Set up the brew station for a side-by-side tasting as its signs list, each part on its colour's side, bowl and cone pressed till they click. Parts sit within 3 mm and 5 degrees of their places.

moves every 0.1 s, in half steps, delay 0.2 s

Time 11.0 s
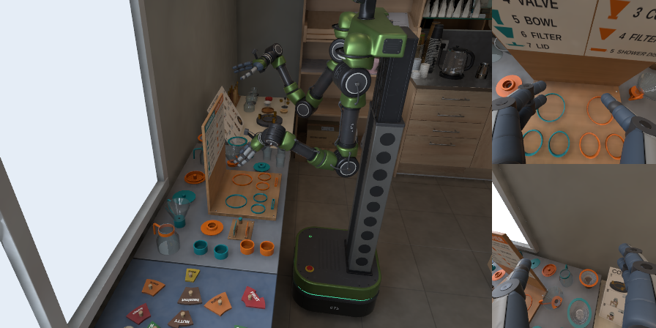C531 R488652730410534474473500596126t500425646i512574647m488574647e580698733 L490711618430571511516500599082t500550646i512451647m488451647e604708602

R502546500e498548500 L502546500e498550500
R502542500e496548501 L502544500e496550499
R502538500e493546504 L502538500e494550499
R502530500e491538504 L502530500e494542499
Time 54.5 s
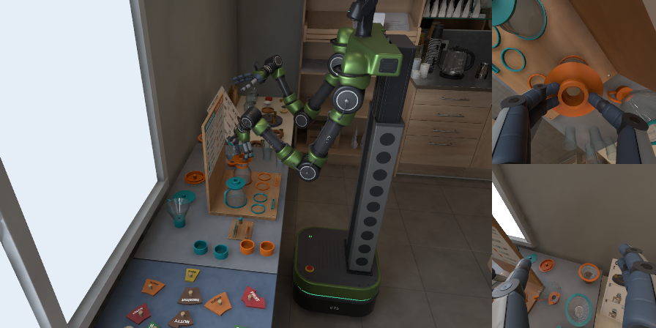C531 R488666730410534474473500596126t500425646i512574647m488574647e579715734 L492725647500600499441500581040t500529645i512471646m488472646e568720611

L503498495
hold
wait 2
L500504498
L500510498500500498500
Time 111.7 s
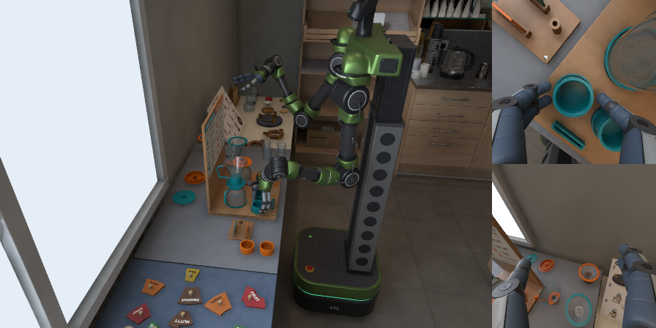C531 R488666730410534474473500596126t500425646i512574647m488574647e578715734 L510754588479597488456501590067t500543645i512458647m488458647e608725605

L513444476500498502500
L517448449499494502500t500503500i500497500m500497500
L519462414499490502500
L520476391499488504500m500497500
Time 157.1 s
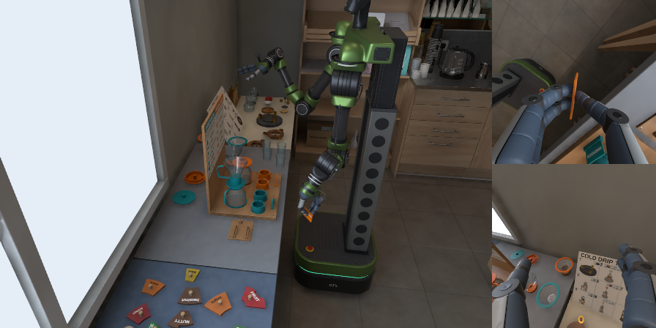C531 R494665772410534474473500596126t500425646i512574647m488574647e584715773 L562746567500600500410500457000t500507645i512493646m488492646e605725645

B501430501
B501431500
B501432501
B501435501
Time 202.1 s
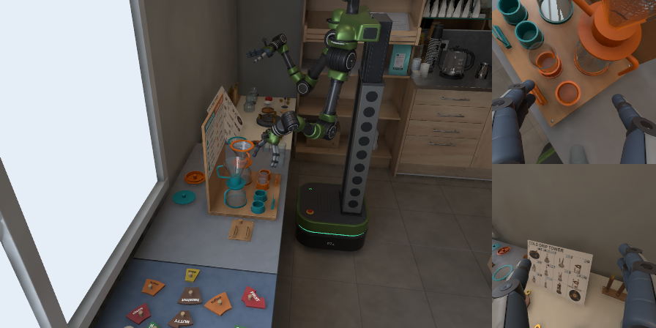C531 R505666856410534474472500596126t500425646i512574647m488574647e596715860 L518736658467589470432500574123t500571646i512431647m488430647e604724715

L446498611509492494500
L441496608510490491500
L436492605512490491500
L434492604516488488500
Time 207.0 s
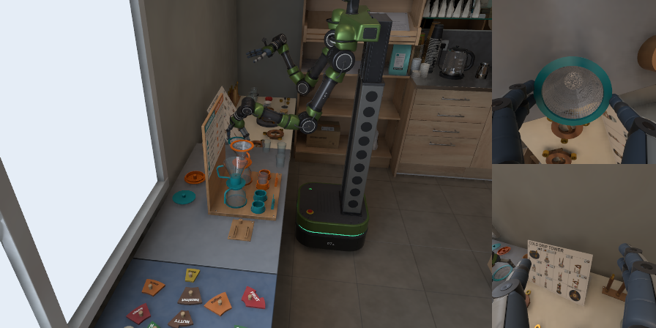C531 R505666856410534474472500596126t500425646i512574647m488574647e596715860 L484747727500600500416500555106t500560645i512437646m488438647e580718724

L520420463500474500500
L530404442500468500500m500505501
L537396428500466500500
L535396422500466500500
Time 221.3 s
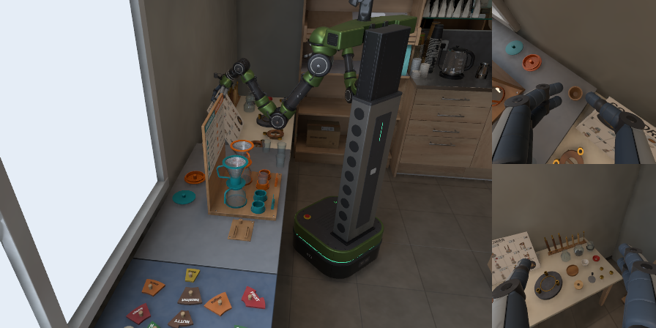C531 R602666881418534546549500587126t500425646i512574647m488574647e669715819 L452692738447578466456510589034t500526645i512475646m488475647e543712725

L467572401488472503500
L469574402487472505500
L473576402483474506500
L476578403481474506500
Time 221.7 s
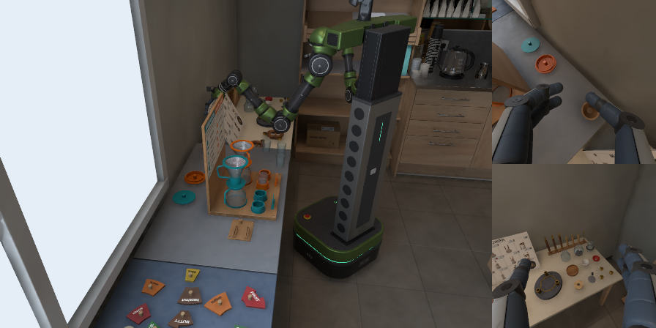C531 R602666881418534546549500587126t500425646i512574647m488574647e669715819 L445705719455576452440514579034t500526646i512475646m488475647e546715720

L476578405479476505500
L478580405477476505500
L480580404475476506500
L482582404473478506500
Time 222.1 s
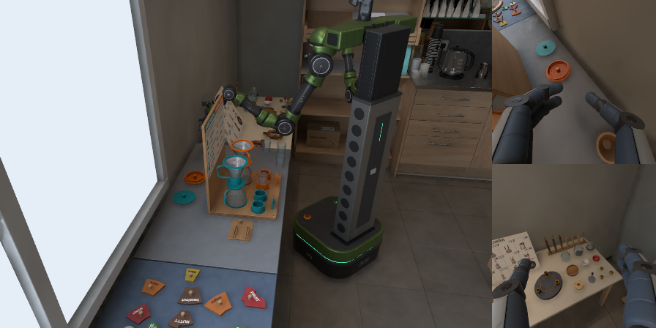C531 R602666881418534546549500587126t500425646i512574647m488574647e669715819 L440719701462568438428520566034t500526645i512475646m488475647e550717716

L482582406470478505500
L483580408470480503500
L485570417472482502500
L488558431476486502500
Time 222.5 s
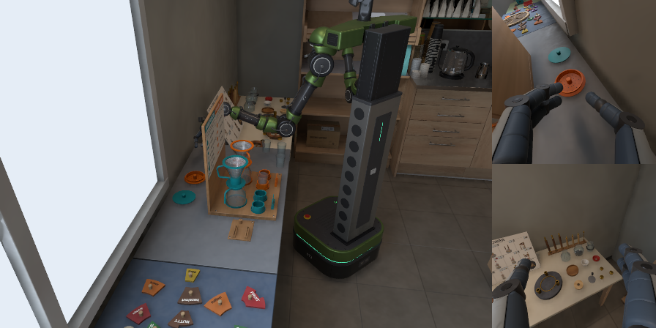C531 R602666881418534546549500587126t500425646i512574647m488574647e669715819 L436734683471556422418528550034t500526646i512475646m488475647e551717714

L492534459
L498514482
L501500496499500502500
hold
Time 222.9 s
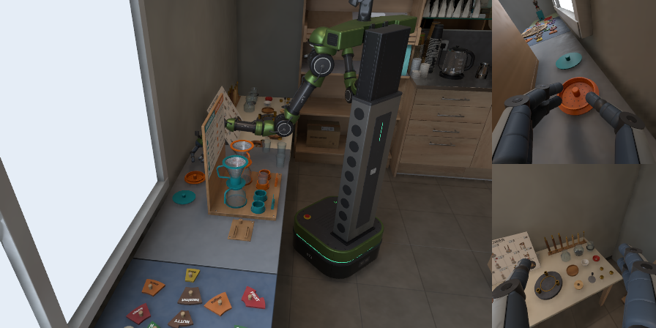C531 R602666881418534546549500587126t500425646i512574647m488574647e669715819 L433745670479543412414534538034t500526646i512475646m488475647e547716712

hold
L499512488500500500500t500496500i500504500m500505500
L498526474t500495500
L495536460t500498500i500501500m500502500
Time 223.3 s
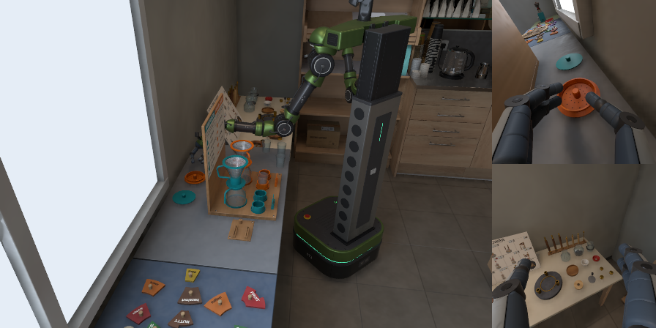C531 R602666881418534546549500587126t500425646i512574647m488574647e669715819 L433745670478542412414534537034t500526646i512475646m488475647e547716712

L494538458t500496499i500503500m500504499
L494538456t500498500m500502500
L495536460t500494499i500504499m500505499
L496528466t500490497i500508498m500508498
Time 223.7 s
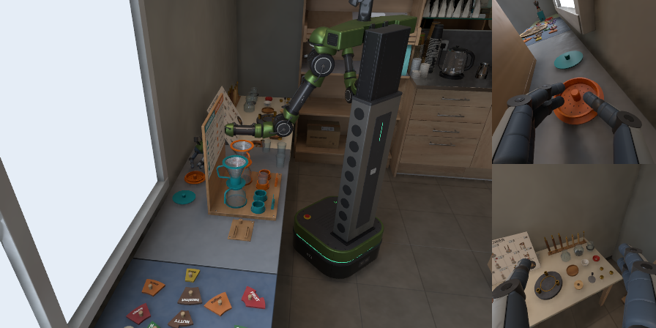C531 R602666881418534546549500587126t500425646i512574647m488574647e669715819 L432751664479542412414534537026t500522645i512478646m488479647e545715710

L496520474500500500500t500501500i500500501m500499500
L498512484t500504501i500498501m500498501
Lm500496501
Lt500505502
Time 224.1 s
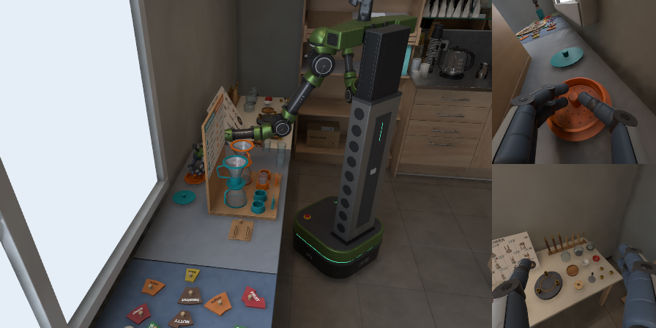C531 R602666881418534546549500587126t500425646i512574647m488574647e669715819 L431757658479542412414534537013t500515644i512484645m488485645e543713708

Lt500499501i500504500m500504500
Lt500497501i500505500
Lt500496500i500505500m500505500
Lt500496500i500505500m500505500
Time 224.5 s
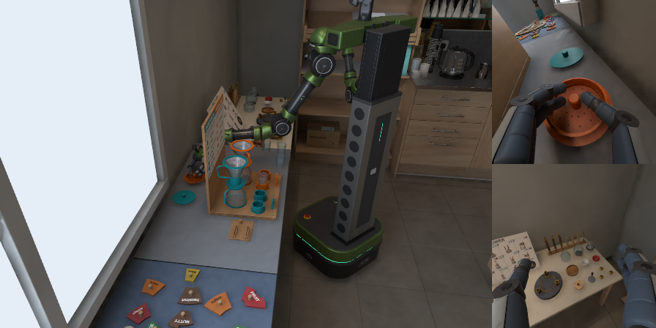C531 R602666881418534546549500587126t500425646i512574647m488574647e669715819 L431757657478542412413533537020t500518645i512481647m488481646e543713707

Lt500498500i500505500m500500499
Lt500496498i500503498m500504498
Lt500491496i500506497m500509497
Lt500487494i500508496m500513496
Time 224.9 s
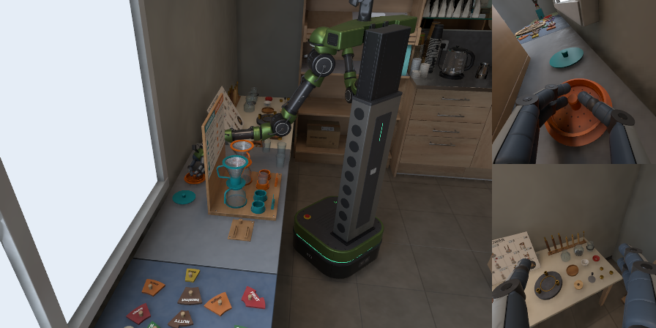C531 R602666881418534546549500587126t500425646i512574647m488574647e669715819 L430757657478542412413533537011t500514645i512487647m488484647e542713707

Lm500513495
Li500505498m500514495
hold
hold
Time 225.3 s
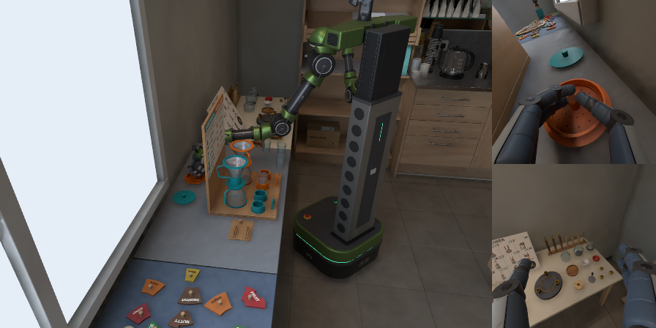C531 R602666881418534546549500587126t500425646i512574647m488574647e669715819 L430757657479542412413533537005t500511644i512495643m488484647e542713707

L510474510500502502500
L518448523501506504500
L529420547502508508500t500492497i500499501m500513495
L544410566502510508500t500497499i500496502m500510496
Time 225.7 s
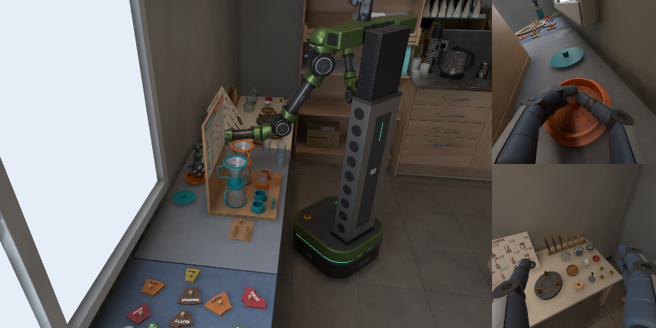C531 R602666881418534546549500587126t500425646i512574647m488574647e669715819 L431755658478542412413533538003t500511644i512497642m488484647e543714707

L553408580502510508500t500495499i500497502m500511496
L559412585503510505500t500493498i500499501m500512496
L561416586503510505500t500491496i500501499m500513495
L563420588501510506500t500489495i500503498m500514494
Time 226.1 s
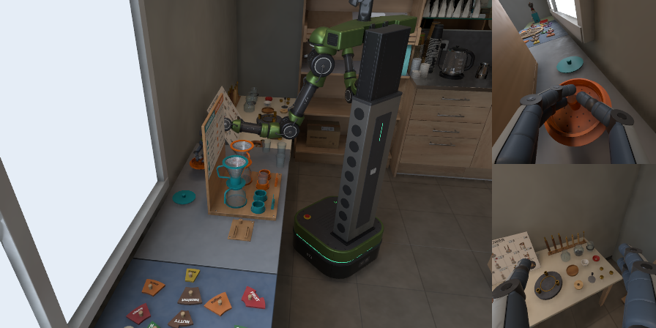C531 R602666881418534546549500587126t500425646i512574647m488574647e669715819 L438740670470543415415528544006t500512644i512494644m488484647e555719711

L566426589501510506500i500503498m500515494
L570428589501510506500m500516494
L572432590503510505500
L574434590503510505500
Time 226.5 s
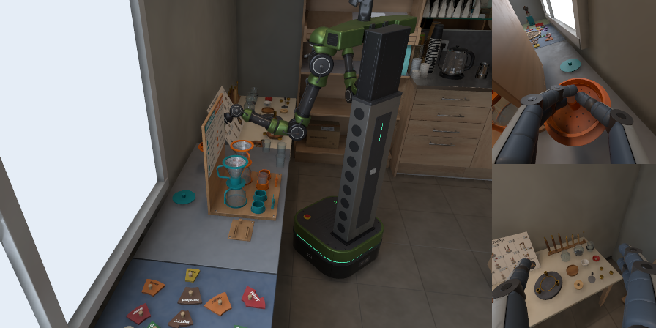C531 R602666881418534546549500587126t500425646i512574647m488574647e669715819 L450726686463543418417525550003t500511644i512497642m488484647e566723714

L575438592503510503500
L576440591503512503500
L579444593503512505500
L583448592503512505500
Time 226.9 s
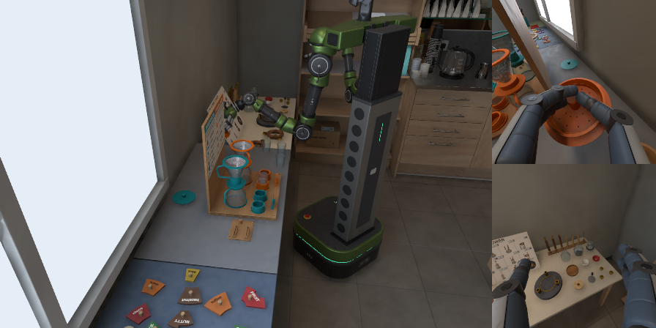C531 R602666881418534546549500587126t500425646i512574647m488574647e669715819 L463714703456543421420521557003t500511644i512497642m488484647e575724715

L583452592503512505500
L585456591503514505500
L585458593503514505500
L585460593503514505500
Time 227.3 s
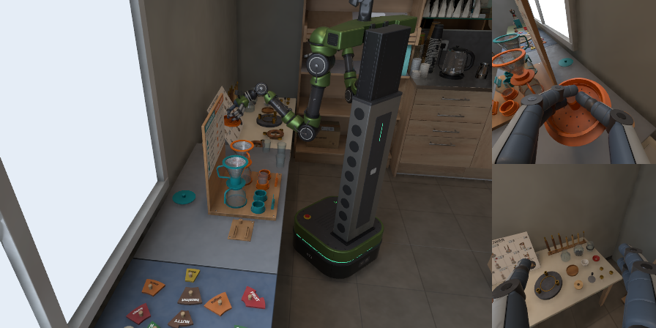C531 R602666881418534546549500587126t500425646i512574647m488574647e669715819 L477705720448543427425517564003t500511644i512497642m488484647e582725715

L584462596505512505500
L584464596505512505500
L584464598505512505500
L584466598505510505500
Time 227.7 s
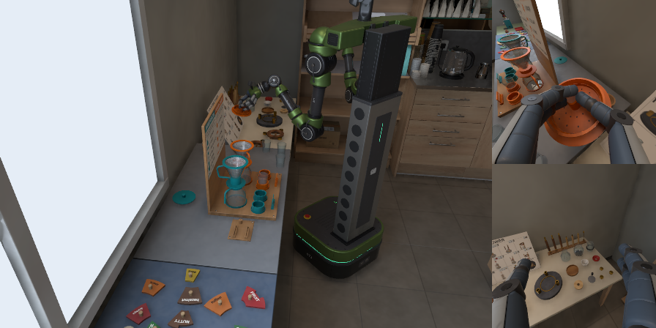C531 R602666881418534546549500587126t500425646i512574647m488574647e669715819 L493698737440543433430513571003t500511644i512497642m488484647e586725714

L582466598505510503500
L581464600505508503500
L579462601505508503500
L577460603505506505500
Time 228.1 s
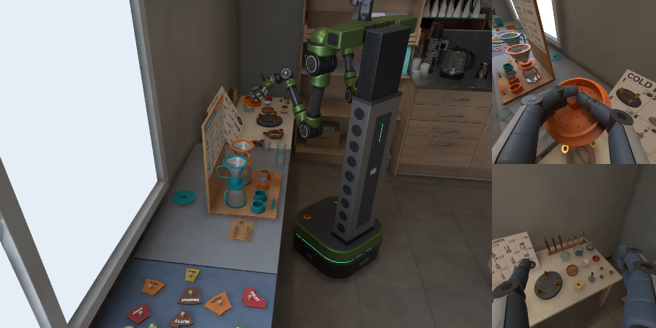C531 R602666881418534546549500587126t500425646i512574647m488574647e669715819 L508692754434543438435509576003t500511644i512497642m488484647e585725718

L575458604505506505500
L573458604505506505500
L573456602505506503500
L568456599505504503500
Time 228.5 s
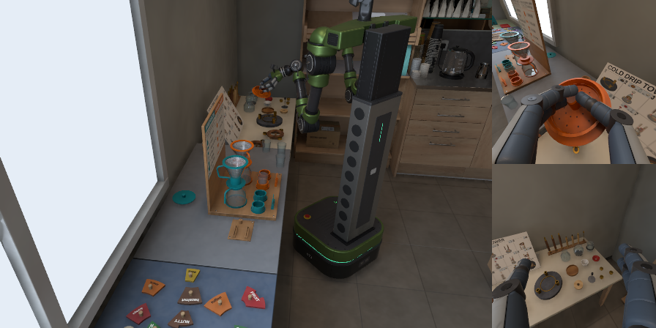C531 R602666881418534546549500587126t500425646i512574647m488574647e669715819 L520685771430543442438506579003t500511644i512497642m488484647e584723732

L560458589505502503500t500493498i500499501m500515494
L550466573505502503500t500492497i500500501m500516493
L531478544t500496499i500497502m500513495
Lt500498500i500495502m500510496
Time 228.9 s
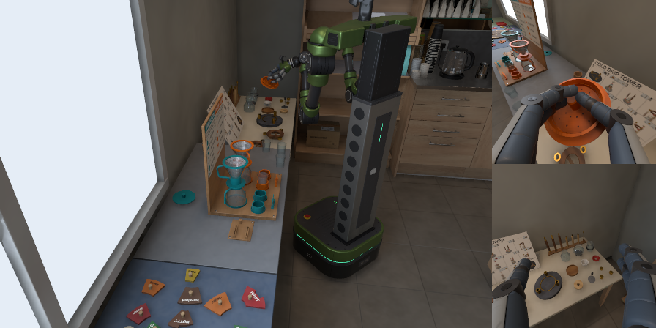C531 R602666881418534546549500587126t500425646i512574647m488574647e669715819 L533677791428543446441502580004t500511644i512497643m488484647e587718748

hold
Lt500497499
Lm500508497
hold
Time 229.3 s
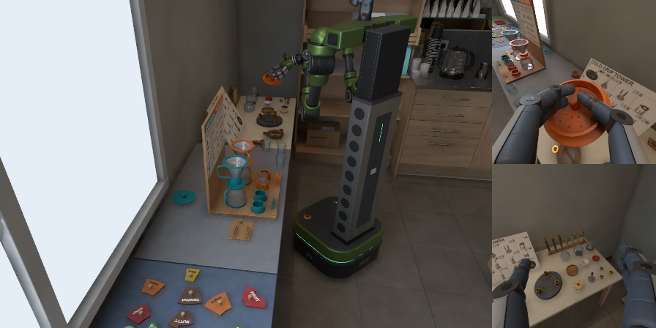C531 R602666881418534546549500587126t500425646i512574647m488574647e669715819 L536675795427543447441501581007t500514646i512493644m488485646e588716754

hold
hold
L499500496
hold
hold
Lt500494498m500507498
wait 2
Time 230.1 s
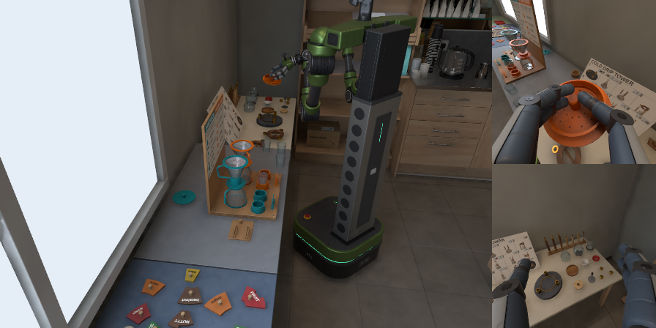C531 R602666881418534546549500587126t500425646i512574647m488574647e669715819 L536675795427543447441500581008t500514646i512492645m488486646e588716753

B499501500
B496504500
B491509500
B486513500
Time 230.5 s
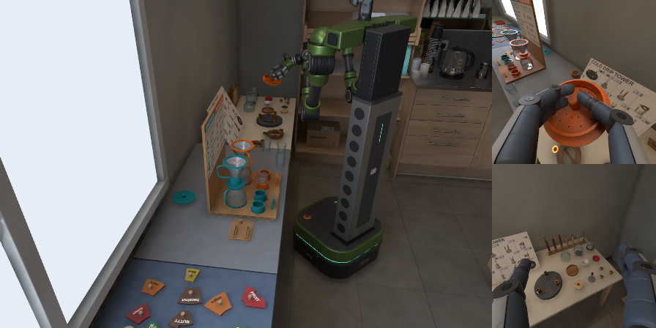C531 R602666881418534546549500587126t500425646i512574647m488574647e669715819 L536675795427543447441501581007t500513646i512492645m488485646e588716753

B482518500
B477522500
B473526500
B469530500
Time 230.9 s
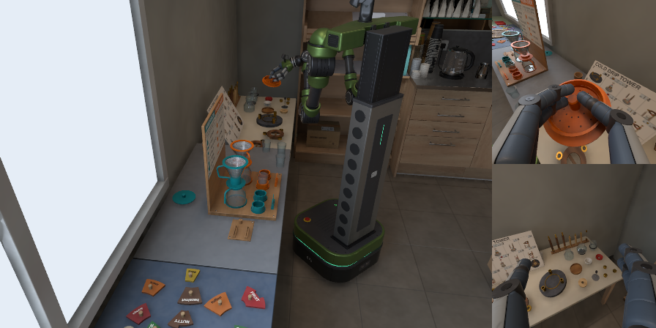C531 R601666871418534546549500587126t500425646i512574647m488574647e667715811 L535675786427543447441500581007t500513646i512492645m488485646e587716745

B466534500
B463537500
B460540500
B456542500
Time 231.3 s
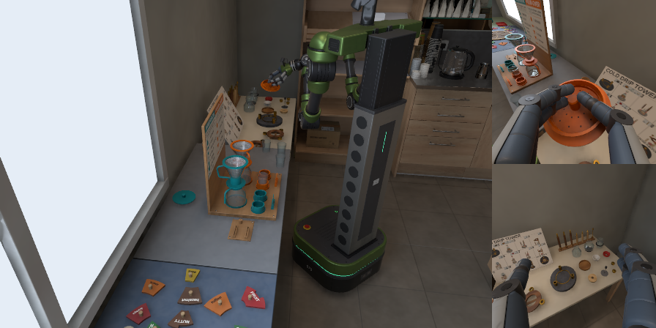C531 R598666852418534546549500587126t500425646i512574647m488574647e665715793 L532675766427543447441501581007t500513646i512492645m488485646e584716727

B454544500
B452546500
B451548500
B449550500
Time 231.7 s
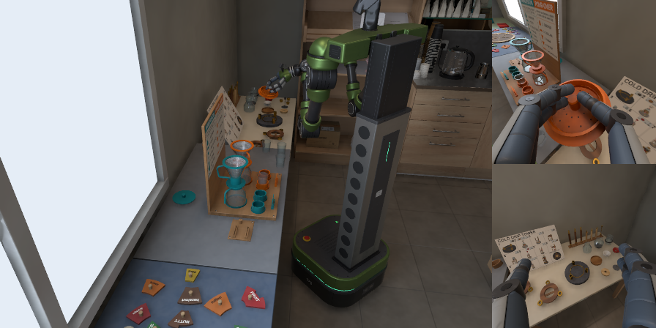C531 R594666825418534546549500587126t500425646i512574647m488574647e661715767 L528675739427543447441500581007t500513646i512492645m488485646e580716701

B449550500
B449550500
B449550500
B449550500
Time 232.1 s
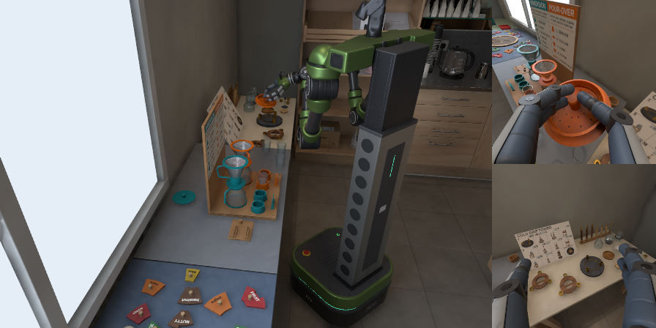C531 R589666794418534546549500587126t500425646i512574647m488574647e656715736 L523675708427543447441500581007t500513646i512492645m488485646e576716670

B450549500
B452547500
B453545500
B455543500
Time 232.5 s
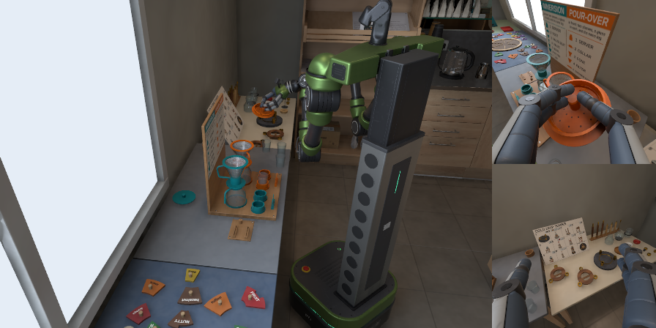C531 R585666767418534546549500587126t500425646i512574647m488574647e652715705 L519675681427543447441500581007t500513646i512492645m488485646e571716639

B458541500
B462538500
B465535500
B468531500
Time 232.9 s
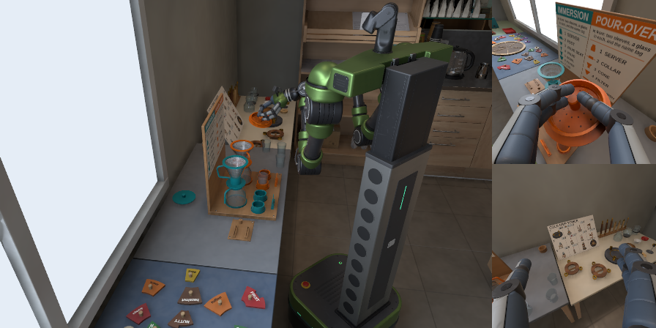C531 R581666736418534546549500587126t500425646i512574647m488574647e648715677 L515675650427543447441500581007t500513646i512492645m488485646e567716612

B472527500
L502498500 B476523500
B480519500
B485515500
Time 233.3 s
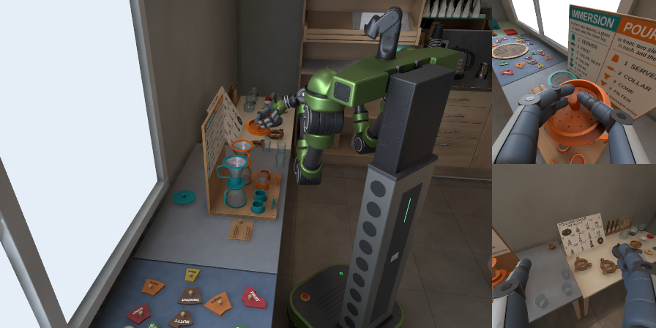C531 R578665717418534546549500587126t500425646i512574647m488574647e645715658 L511675632427543447441500581007t500513646i512492645m488485646e564716592

B490511500
B494506500
hold
hold
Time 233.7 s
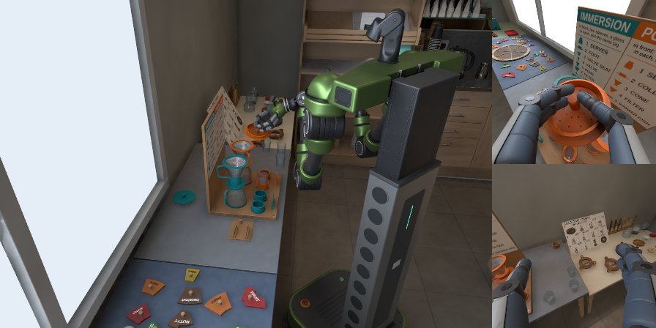C531 R577666709418534546549500587126t500425646i512574647m488574647e643715648 L510675623427543447441500581007t500513646i512492645m488485646e562716582

L488516519495500495500
L470536538488500491500
L450556559482500484500
L439564574479500482500t500494497i500501500
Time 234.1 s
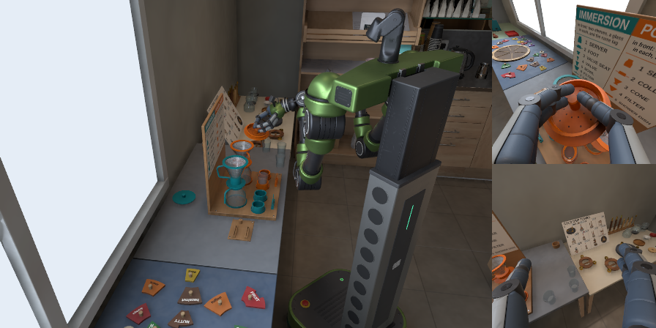C531 R577666709418534546549500587126t500425646i512574647m488574647e643715647 L509677626428543446441503581007t500513646i512492645m488485646e562715582

L433568585479500480500t500492496i500502499m500509497
L434568587479500480500t500491496i500503499m500510497
L446568570481500480500t500490496i500503499m500512496
L461564546484500483500t500490495i500504498m500513495
